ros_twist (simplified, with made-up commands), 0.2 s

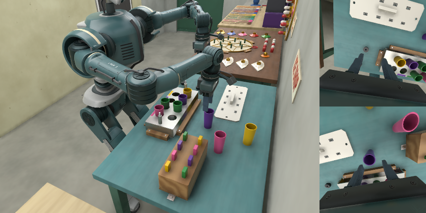R 480 -48 124, -1 0 -100, 0 -100 0, 53. L 373 229 175, 6 1 -100, -1 -100 -1, 53. Base. Camera 645 -785 627, -38 73 -57, 90 43 -5

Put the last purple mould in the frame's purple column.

right_twist: {linear: {x: 0.006, y: 0.030, z: -0.052}, angular: {x: 0.00, y: 0.00, z: 0.00}}
right_gripper: {position: 0.053}
left_twist: {linear: {x: 0.027, y: 0.218, z: 0.041}, angular: {x: -0.02, y: 0.11, z: 0.01}}
left_gripper: {position: 0.053}
cmd_vel: {linear: {x: 0.000, y: 0.000}, angular: {z: 0.00}}
